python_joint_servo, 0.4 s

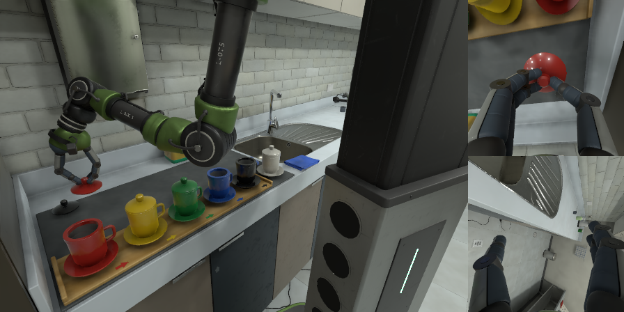R joints 34 -15 132 0 -98 0, 425 -455 253, 70 -48 -52, 43 -30 85, 126, tips 0 -75 146, 12 74 147, -12 74 147. L joints 47 6 104 -29 -84 -134, 354 592 173, 1 -2 -100, -12 99 -2, 10, tips 0 13 144, 12 -15 146, -12 -13 146. Torso joints 799. Base. Camera -343 418 482, 85 -35 -39, -39 -92 -1
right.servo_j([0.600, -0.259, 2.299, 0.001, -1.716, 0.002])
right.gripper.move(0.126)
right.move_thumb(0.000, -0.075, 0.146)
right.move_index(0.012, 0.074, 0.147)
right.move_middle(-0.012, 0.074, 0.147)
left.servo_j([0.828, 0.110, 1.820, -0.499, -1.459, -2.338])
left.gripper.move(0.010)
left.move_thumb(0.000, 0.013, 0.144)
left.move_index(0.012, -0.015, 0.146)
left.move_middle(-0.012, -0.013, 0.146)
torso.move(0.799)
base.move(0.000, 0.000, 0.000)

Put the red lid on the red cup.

right.servo_j([0.599, -0.257, 2.297, 0.000, -1.716, 0.003])
left.servo_j([1.098, -0.079, 2.050, -0.359, -1.409, -2.591])
left.gripper.move(0.000)
left.move_thumb(0.000, 0.003, 0.140)
left.move_index(0.012, -0.005, 0.143)
left.move_middle(-0.012, -0.005, 0.143)
